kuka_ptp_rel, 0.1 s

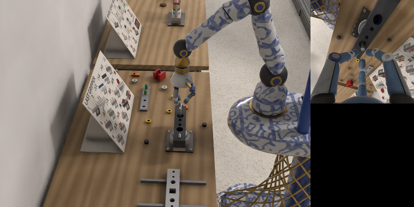R joints -4 13 4 117 -2 50 9, 439 50 1044, 1 0 -100, 100 0 1, 22, tips 0 -19 147, 16 9 147, -17 10 146. Torso joints 595. Base. Camera 423 1545 2142, 7 -80 -60, -100 -7 -2

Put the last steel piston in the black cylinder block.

; hold
